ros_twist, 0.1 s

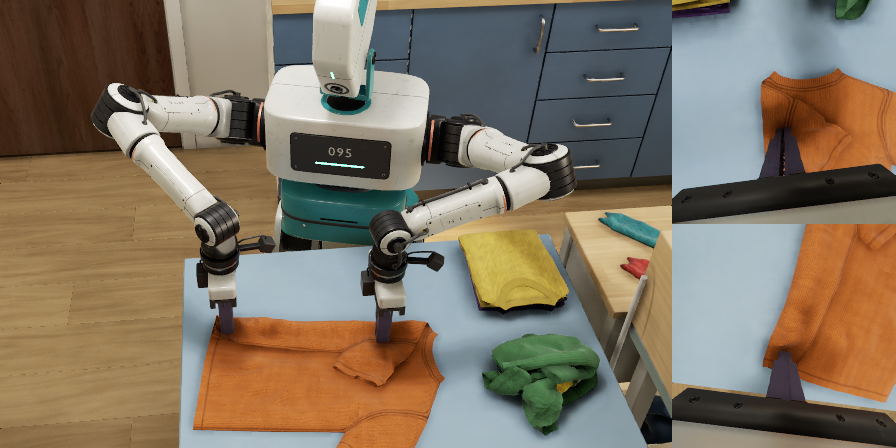R 460 -170 838, 0 0 -100, 97 26 0, 0. L 432 125 838, 0 0 -100, 97 26 0, 3. Base. Camera 1490 167 2037, -75 -10 -66, -14 99 2

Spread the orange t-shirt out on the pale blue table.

right_twist: {linear: {x: 0.000, y: 0.000, z: 0.000}, angular: {x: 0.00, y: 0.00, z: 0.00}}
right_gripper: {position: 0.000}
left_twist: {linear: {x: -0.051, y: -0.009, z: 0.001}, angular: {x: 0.00, y: 0.00, z: 0.00}}
left_gripper: {position: 0.007}
cmd_vel: {linear: {x: 0.000, y: 0.000}, angular: {z: 0.00}}
